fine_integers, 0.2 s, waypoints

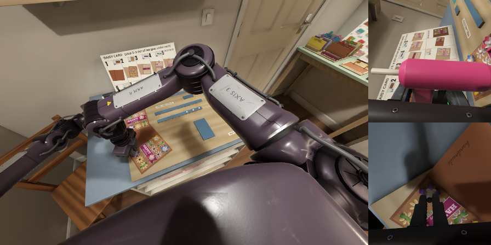R 417 110 47, 0 0 -100, 90 -44 0, 9. L 659 136 144, 51 -85 -11, -21 0 -98, 48. Base. Head -23 55. Camera 123 -25 600, 53 -22 -82, -38 -92 0
41674,11001,4734,-26618,-16627,-37,868,65923,13638,14367,-7646,20387,-19222,4764,0,0,0,-3948,9592

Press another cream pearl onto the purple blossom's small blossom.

41735,11011,3855,-26631,-16605,-38,605,65915,13650,14397,-7634,20380,-19222,4703,2,-8,1,-3946,9592
